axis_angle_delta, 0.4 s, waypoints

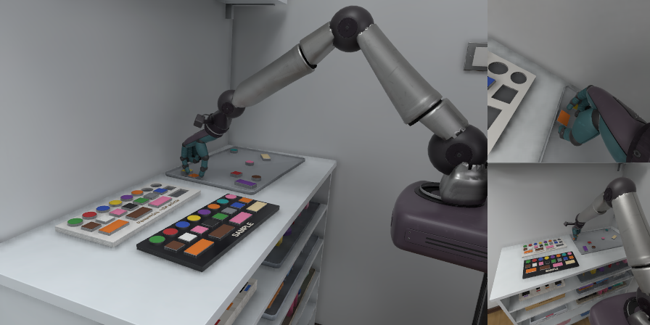R 717 76 28, 0 0 -100, 100 -3 0, 22, tips 15 21 124, 15 73 125, 6 43 74, -10 40 66, -21 39 59. Base. Camera 36 931 362, 50 -83 -27, -85 -53 5

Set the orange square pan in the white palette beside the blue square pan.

position: 0.0 0.0 -1.0; rotation: 0.36 -0.90 0.24 0.1; gripper: 1.6; thumb: 0.0 0.4 0.0; index: 0.0 -0.5 0.0; middle: 0.0 0.0 0.0; ring: 0.0 0.0 -0.1; little: 0.1 -0.1 -0.1
base: 0.0 0.0 0.0
